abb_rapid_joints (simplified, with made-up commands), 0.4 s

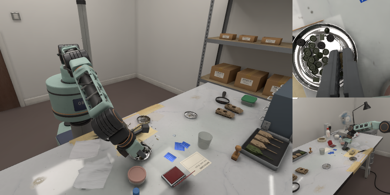R joints 15 79 9 32 26 68 74, 820 -38 -3, 16 53 -83, 98 -15 10, 5. Torso joints 35. Camera 1165 -354 484, -66 60 -44, 66 75 2
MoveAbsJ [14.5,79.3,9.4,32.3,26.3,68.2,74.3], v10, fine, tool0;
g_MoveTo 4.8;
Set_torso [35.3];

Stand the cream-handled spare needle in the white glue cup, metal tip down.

MoveAbsJ [11.4,66.1,5.2,50.3,20.0,61.6,78.8], v200, fine, tool0;
g_MoveTo 0.0;
